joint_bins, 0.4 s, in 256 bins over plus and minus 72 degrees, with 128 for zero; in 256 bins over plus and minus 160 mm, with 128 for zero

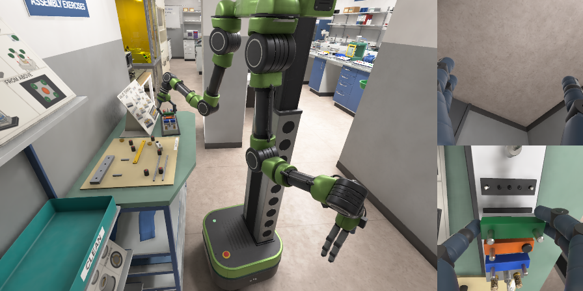R joints 55 12 103 28 -98 128, 371 -572 85, -14 1 -99, -99 -10 14, 67, tips 0 -43 146, 12 37 147, -12 47 146. L joints 100 0 110 -44 -108 -94, -59 576 50, -4 6 -100, -95 -33 2, 126, tips 0 75 145, 12 -74 147, -12 -74 147. Torso joints 673. Base. Camera 447 871 649, -26 -82 -51, -96 29 2

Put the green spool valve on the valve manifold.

128 126 129 128 130 126 106 128 128 128 128 127 128 128 127 128 128 128 128 128 128 128 255 128 128 128 128 128 128 128 128 128 128 128 128 128
